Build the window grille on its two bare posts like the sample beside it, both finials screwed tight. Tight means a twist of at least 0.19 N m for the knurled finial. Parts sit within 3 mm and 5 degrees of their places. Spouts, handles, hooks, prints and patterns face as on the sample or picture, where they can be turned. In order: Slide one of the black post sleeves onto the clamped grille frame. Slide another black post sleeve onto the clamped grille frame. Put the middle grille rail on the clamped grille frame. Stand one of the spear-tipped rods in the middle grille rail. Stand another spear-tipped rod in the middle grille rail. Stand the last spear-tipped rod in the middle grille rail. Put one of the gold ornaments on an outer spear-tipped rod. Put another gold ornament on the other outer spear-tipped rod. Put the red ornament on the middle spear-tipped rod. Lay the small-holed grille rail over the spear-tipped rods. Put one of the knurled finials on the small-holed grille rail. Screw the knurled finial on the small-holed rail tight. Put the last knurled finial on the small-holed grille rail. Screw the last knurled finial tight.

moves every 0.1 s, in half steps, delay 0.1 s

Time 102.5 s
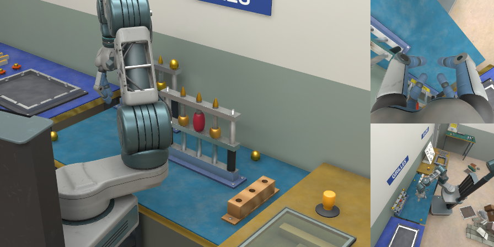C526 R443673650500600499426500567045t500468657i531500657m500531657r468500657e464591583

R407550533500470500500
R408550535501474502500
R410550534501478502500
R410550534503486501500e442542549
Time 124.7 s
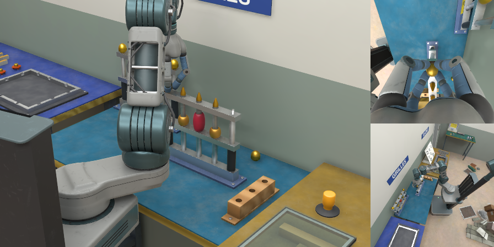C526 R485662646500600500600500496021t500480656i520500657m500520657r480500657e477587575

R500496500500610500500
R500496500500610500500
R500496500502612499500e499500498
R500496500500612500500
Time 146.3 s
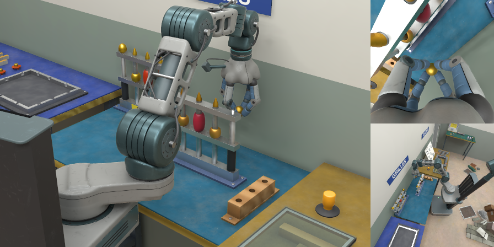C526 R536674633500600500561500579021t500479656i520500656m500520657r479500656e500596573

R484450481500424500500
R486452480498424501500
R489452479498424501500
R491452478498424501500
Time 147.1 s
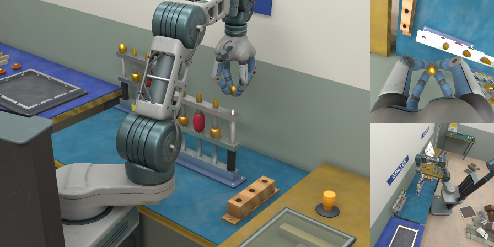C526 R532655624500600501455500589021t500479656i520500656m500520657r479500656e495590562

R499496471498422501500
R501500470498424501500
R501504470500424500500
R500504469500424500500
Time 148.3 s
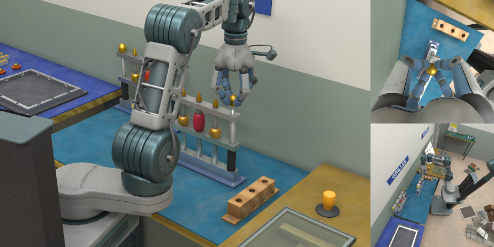C526 R530656607500600500411500454021t500479656i520500656m500520657r479500656e492588546

hold
hold
hold
R500504500
R499508498
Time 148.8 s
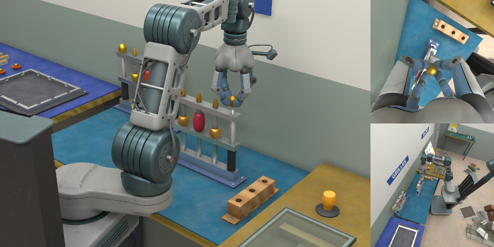C526 R530656607500600500413500450021t500479656i520500656m500520657r479500656e492587545

R499512498
R499514498
R500514500
R501512502t500514493i477500487m499476486r523500488
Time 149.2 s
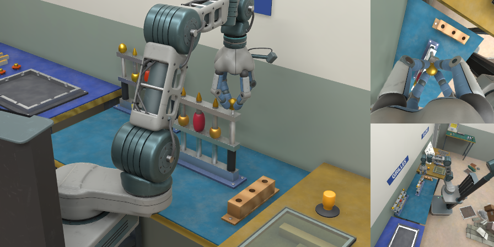C526 R530658606500600500413500450021t500479656i520500656m500520657r479500656e492587545

R501514502t500505498i492500496m500491496r508500496
R502514504t500499500i501500500m500501500r499500500
Rt500497500i503500500m500503500r497500500
Rt500496500i505500500m500505500r496500500
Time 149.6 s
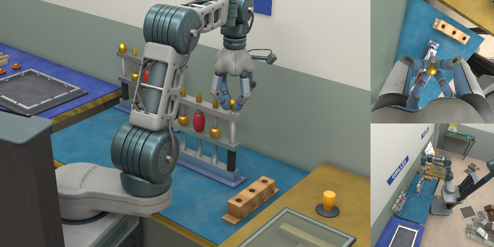C526 R530659607500600500413501450023t500478656i520500656m500520657r478500657e492588546

hold
R498498501500498500500
R500498500500490500500t500499500i503500500m500503500r498500500
R500500500500480500500t500498501i503500501
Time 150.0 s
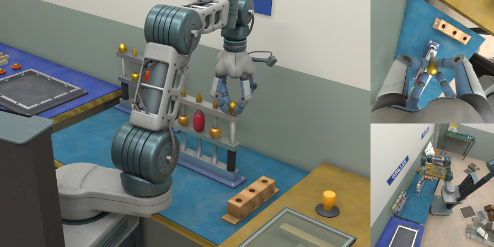C526 R530660607500600500414500450032t500474656i525500656m500525657r474500657e492588546

R499500498500476500500m500503500r498500500
R500502500500478500500t500503501i497500501m500496501r504500501
R500502500500486500500m500496500r504500500
R500502500t500505500i495500500m500495500r504500500
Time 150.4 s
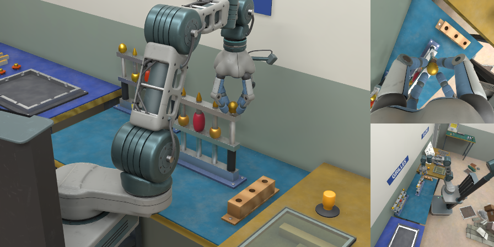C526 R530660607500600500422500437035t500473657i527500657m500527657r473500657e492588546

R500502500t500505500i495500500m500495500r505500500
Rt500505500i495500500m500495500
R500504500t500500499i500500499m500500499r504500500
R500504500500508500500t500504498i493500497m500494497r505500498
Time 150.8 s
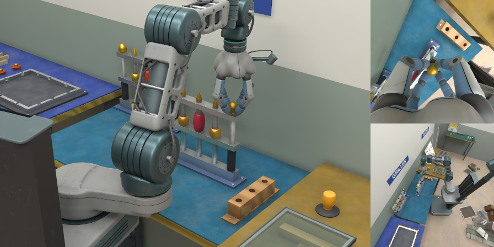C526 R530660607500600500424500435025t500479658i523500658m500522658r478500658e492588546

R500504500500546500500t500513494i481500491m500481491r517500491
R500504500500586500500t500520490i470500483m500471484r528500483
R498502501500606500500t500521488i468500480m500468480r530500480
R498502501500610500500m500469481r530500481
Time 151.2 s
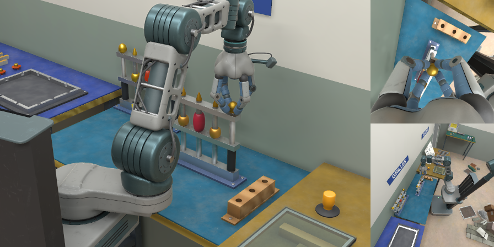C526 R530661607500600500407500462021t500480657i521500657m500520657r481500657e492587546

R498502501500610500500i469500481
R498500501500610500500t500520489e503504501
R498500501500610500500
R498500501500608500500
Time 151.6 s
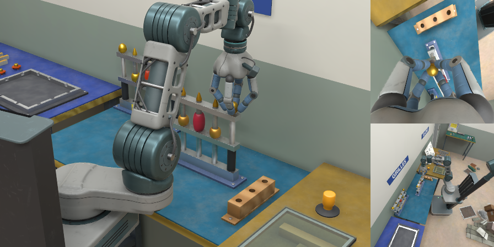C526 R530661607500600500409500541021t500480656i521500657m500520657r481500656e492587546

R498502501500608500500
R498500501500610500500
R498500501500610500500
R499500503500610500500
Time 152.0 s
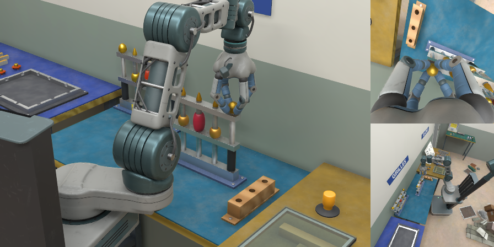C526 R530661607500600500466500594021t500480656i520500657m500520657r481500657e492587546

R499500503500610500500
R499500503500608500500
R499500503500608500500e500502500
R499500503500610500500
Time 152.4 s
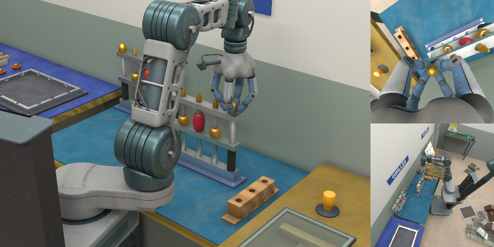C526 R530661607500600500544500590021t500480656i520500657m500520657r481500657e491586547

R499500503500610500500
R499500503500610500500
R499500503502610499500
R499500503500608500500
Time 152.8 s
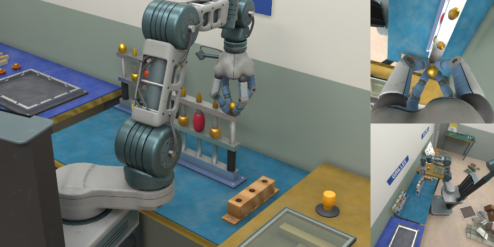C526 R530661607500600500595500530021t500480656i520500657m500520657r481500657e491585547

R499500503500608500500
R499500503500610500500e500500500
R499500503500610500500
R499500503500610500500
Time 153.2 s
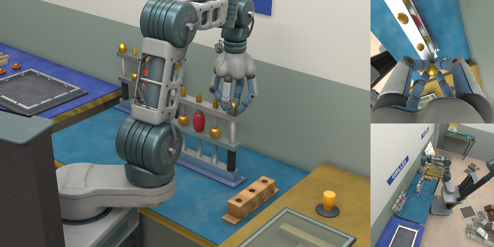C526 R530661607500600500588500452021t500481656i520500657m500520657r481500657e490585548

R499500503500610500500
R501500502500610500500
R501500502500610500500e499498503
R501500502499602498500
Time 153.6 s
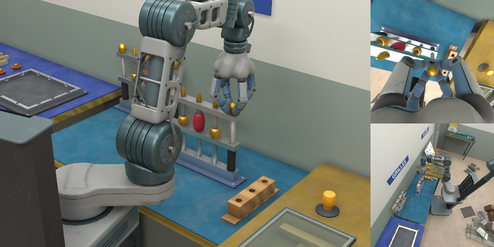C526 R530661607500600500526500403021t500481656i520500657m500520657r481500657e489584549

R501500502500564500500
R501500502500524500500
hold
hold
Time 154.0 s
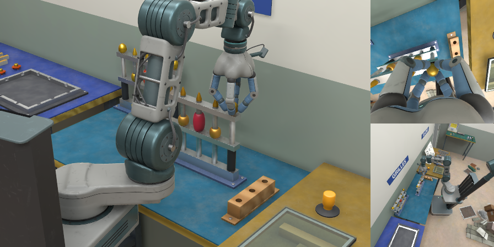C526 R530661607500600500478500403021t500481656i520500657m500520657r481500657e489584549

R500500500500506500500t500515493i476500487m500476487r523500487
R500502500500502500500t500505498i491500496m500491496r508500496
R501502502500462500500t500499500i501500500m500501500r499500500
R501502502500416500500t500497500i503500500m500503500r497500500
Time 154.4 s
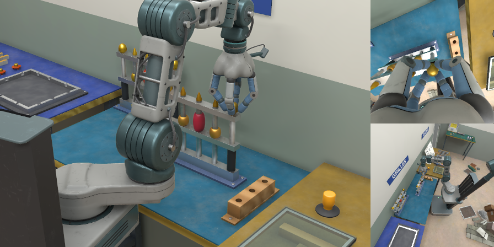C526 R530661607500600500476500403022t500480657i521500657m500521657r480500657e489584549

R500502500500392500500t500496500i504500500m500504500r496500500
R500502500501388502500
R500502500501388502500e510506493
R500500500500390500500t500498500m500501500r498500500
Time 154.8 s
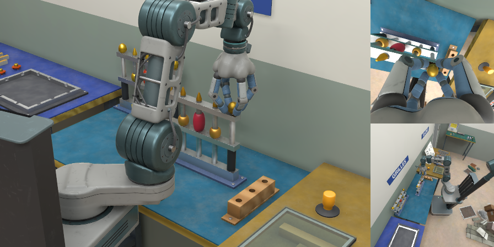C526 R530661607500600500543500410030t500476657i525500657m500525657r476500657e490584549

R500500500500390500500t500498500i501500500m500501500r498500500
R500500500500388500500i501500500m500502500r498500500
R500500500500388500500i501500500
R502500499500390500500t500499500i501500500
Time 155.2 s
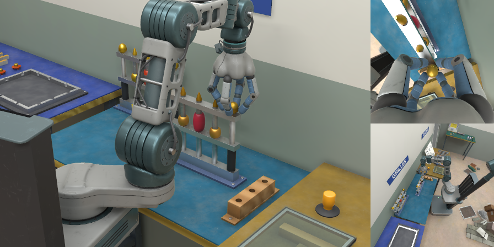C526 R530662607500600500595500470033t500474657i526500657m500526657r474500657e491585548

R500500500500390500500
R500500500500390500500
R500500500500390500500e506508495
R500500500500388500500
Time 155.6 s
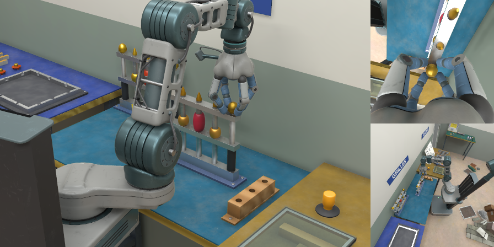C526 R530661607500600500587499548035t500473657i527500657m500527657r474500657e491585547

R500500500500388500500r499500500
R498500501500390500500
R498500501498390501500
R500500500498390501500
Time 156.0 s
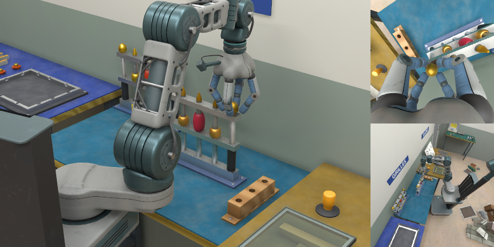C526 R530662607500600500525499597035t500473657i527500657m500527657r473500657e492586546

R500500500500390500500
R500500500500390500500
R500500500500388500500
R500500500500388500500
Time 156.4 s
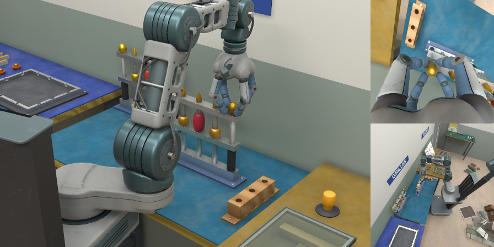C526 R530661607500600500438500579035t500473657i527500657m500527657r473500657e492587547

R500500500500390500500e502508495
R499498498500390500500
R499500498500390500500
R501500502500390500500
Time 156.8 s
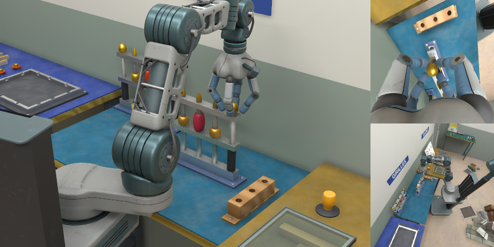C526 R530661607500600500400500509035t500473657i527500657m500527657r473500657e492588546

R501500502500390500500
R500500500500398500500t500504500i495500500m500495500r504500500
hold
R500500500502502499500t500504500i495500500m500495500
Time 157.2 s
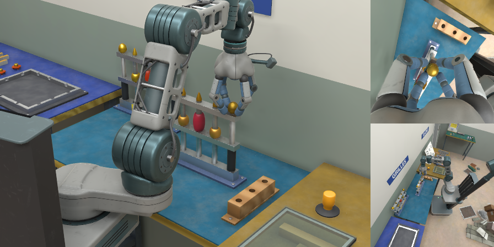C526 R530661607500600500417500444034t500474657i526500657m500526657r473500657e492588546

R500500500502558499500t500504500i499500500m500495500r504500500
R500500500500594500500t500504501m500495500r504500501
R500500500500608500500t500502501i501500500m500501500e503502501
R500500500500610500500t500499500m500501499r505500500
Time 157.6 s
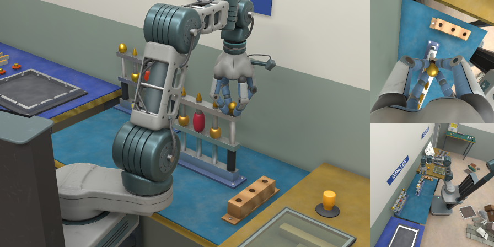C526 R530661607500600500404500471024t500478658i523500658m500522658r478500657e492587546

R500500500500610500500t500502499i498500499m500497499r502500499
R498500501500610500500t500511495i486500494m500484493r514500493
R500500500500612500500t500519491i474500487m500473486r524500486
R497500499500612500500t500524487i468500481m500467480r531500480
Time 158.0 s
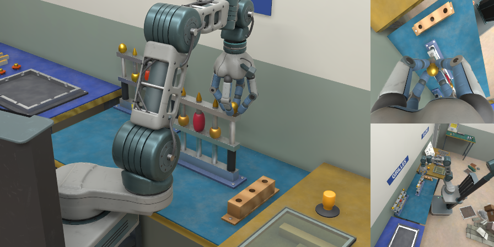C526 R530661607501600500413500550023t500479658i523500657m500521657r480500658e492587546

R498500501501610502500t500523487
R498498501501610502500
R498498501500610500500e502504499
R498498501500610500500
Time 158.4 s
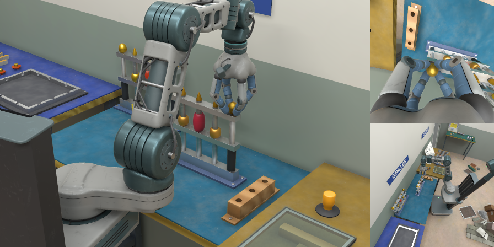C526 R530662607500600500477500597021t500480657i521500657m500520657r481500657e492586547

R498498501500610500500
R496498502500610500500
R496498502500610500500
R497498504500610500500
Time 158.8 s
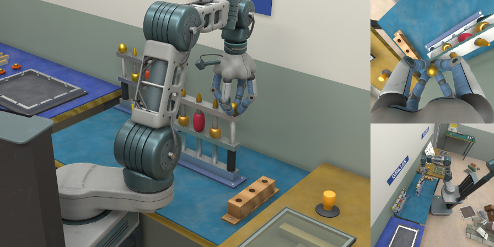C526 R530662607500600500554500584021t500480657i521500657m500520657r481500657e492586547

R497498504500610500500
R497498504500610500500
R499498503500610500500
R499498503502610499500e499500498
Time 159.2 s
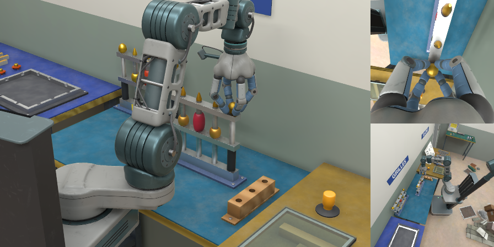C526 R530662606500600500598500518021t500480657i521500657m500520657r481500657e491585548

R499498503502612499500
R499498503502612499500
R500498504500610500500
R500498504500610500500
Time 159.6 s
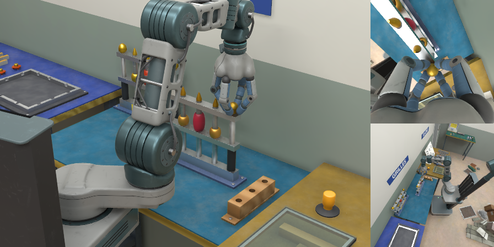C526 R530662606500600500581500441021t500480657i521500657m500520657r481500657e490585548

R500498504500610500500e499498503
R499498503500610500500
R501498502500610500500
R501498502499604498500
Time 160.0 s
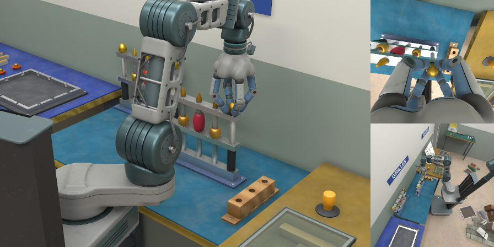C526 R530662607500600500513500401021t500480657i521500657m500520657r481500657e490584548

R501498502499566498500
R501498502502526499500
Rt500521488i470499481m500467479r530499480
hold
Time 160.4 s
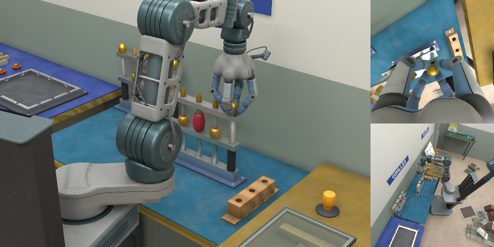C526 R530662607500600500464500407021t500480657i521500657m500520657r481500657e489584549

Rt500516492i477499487m500475485r524499486
R501496502500504500500t500506497i492500496m500491496r508500496
R501496502500502500500t500499500i501500500m500501500r499500500
R501498502500462500500t500497500i503500500m500503500r497500500
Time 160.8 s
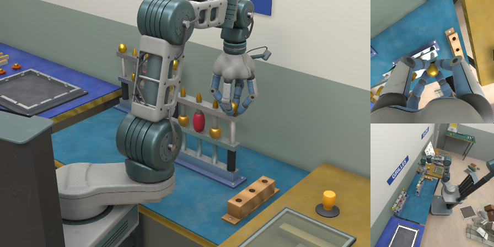C526 R530662607500600500462500408022t500480657i522500657m500521658r480500657e489584549

R501498502500414500500t500495500i504500500m500504500r495500500e508506494
R500500500500390500500t500494500i505500500m500505500r493500500
R501500497500386500500t500496500m500505499r495500500
R500500500500386500500i501500500m500503499
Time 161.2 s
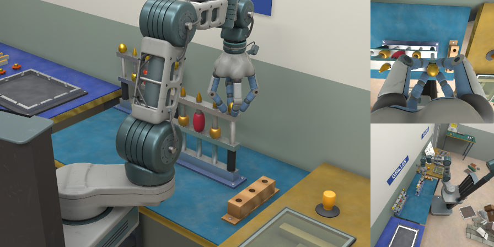C526 R530661607500600500522500402034t500474657i527500657m500526658r474500657e490584548

R500500500500386500500m500501500
R500500500500386500500m500499500
R500500500501386502500
R500500500501386502500
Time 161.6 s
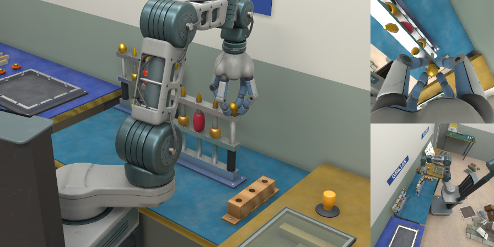C526 R530661607500600500587500451036t500473657i527500657m500528657r473500657e490585548

R500500500500388500500
R500500500500388500500e506506495
R500500500500386500500
R501500497500386500500
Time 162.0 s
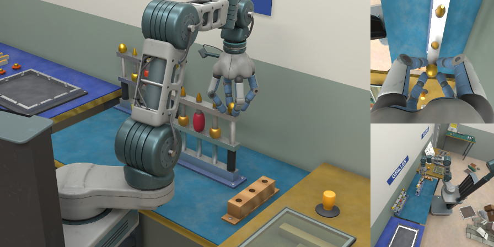C526 R530661607500600500591500541036t500473657i527500657m500527657r473500657e491586547

R500500500500386500500
R499500503500386500500
R500500500500388500500
R500500500500388500500
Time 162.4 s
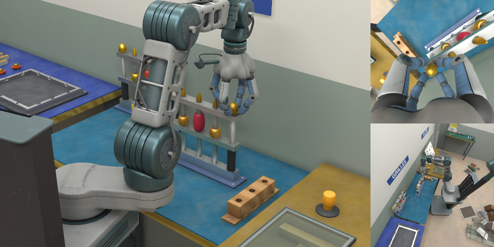C526 R530662607500600500540500591036t500473657i527500657m500527657r473500657e492586547

R500500500500386500500
R500500500500386500500
R500500500500386500500e503508496
R500500500500386500500
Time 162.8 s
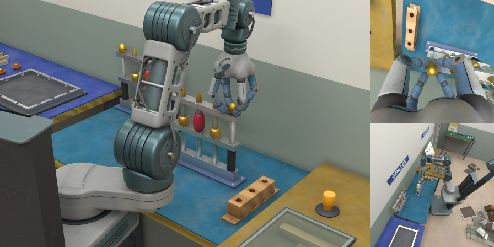C526 R530661607500600500460500591036t500473657i527500657m500527657r473500657e492586547

R499500498500386500500
R498498501500386500500
R500500500500388500500
R500500500500388500500
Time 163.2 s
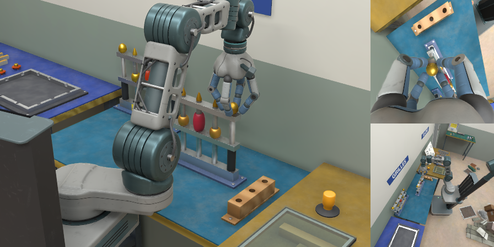C526 R530661607500600500405500531036t500473657i527500657m500527657r473500657e492587546

R500500500502386499500
R500500500502386499500
R500500500500396500500t500505500i495500500m500496500r504500500
hold
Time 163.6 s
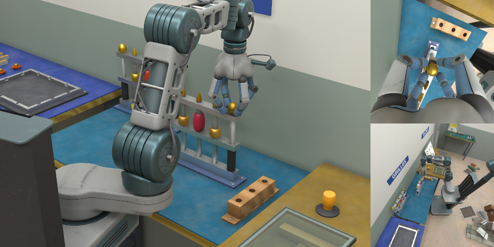C526 R530661607500600500413500451035t500473657i527500657m500527657r473500657e492587546

R500500500500502500500t500505500i495500500m500496500r504500500
R500500500500558500500t500505500i495500500m500495500r504500500e503504496
R500500500500592500500t500505500i501500500r504500500
R500500500500608500500t500499500i501500499m500501500r504500500
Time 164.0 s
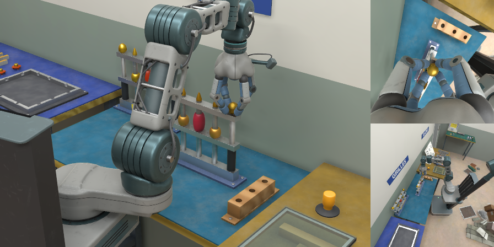C526 R530661607500600500408500462025t500479658i523500658m500523658r478500657e493588546

R498500501500612500500t500505498i492500497m500494497r505500498
R498500501500612500500t500513493i479500490m500481490r516500491
R499500498500610500500t500521489i468500483m500471484r526500484
R498498501500610500500t500522487i466500480m500469481r529500481
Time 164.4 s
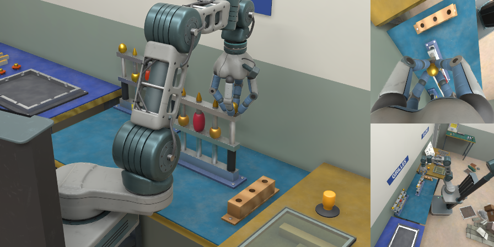C526 R530662607500600500409500541022t500480657i522500657m500521657r480500657e492587546

R498498501500610500500i467500480r528500482e500502500
R498498501500610500500
R498498501500610500500t500521488
R498498501500610500500
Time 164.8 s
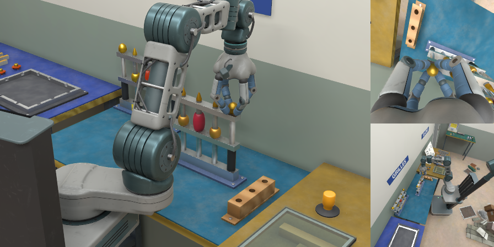C526 R530662607500600500467500594021t500480657i521500657m500520657r481500656e492587546

R496498502500610500500
R496498502500610500500
R497498504500610500500
R497498504500610500500e500502500
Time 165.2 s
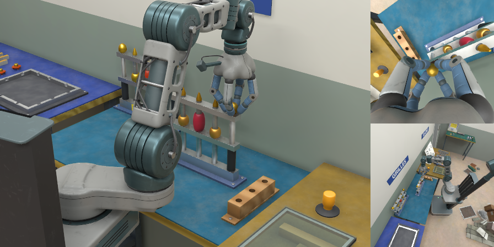C526 R530662607500600500545500589021t500480657i521500657m500520657r481500656e491586547

R497496504500610500500
R499496503500610500500
R499498503500610500500
R499496503502610499500
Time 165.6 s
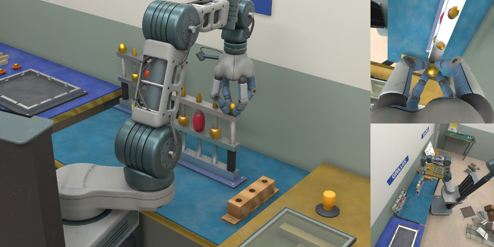C526 R530662606500600500596500528021t500480657i521500657m500520657r481500656e491586547

R499496503502612499500
R500496504500612500500e501498502
R500496504500610500500
R499496503500610500500
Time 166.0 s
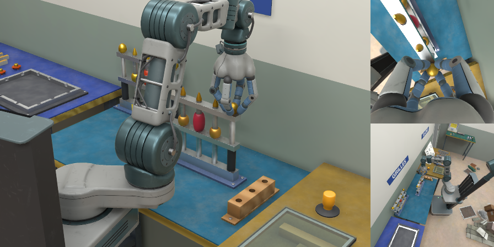C526 R530662607500600500586500450021t500480657i521500657m500520657r481500656e491585547

R499496503500610500500
R501496502500610500500
R501496502499610498500e498500501
R501496502499612498500
